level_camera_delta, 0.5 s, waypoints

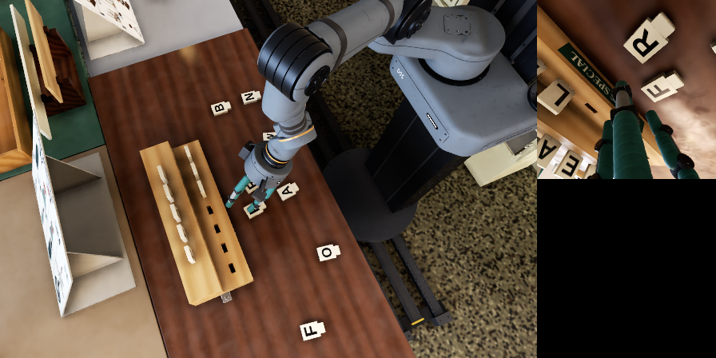R -65 947 321, -43 88 -22, 78 48 40, 54. Base. Camera 1013, 1 93 37, 100 -1 0

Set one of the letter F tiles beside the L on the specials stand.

R524528485527495450500
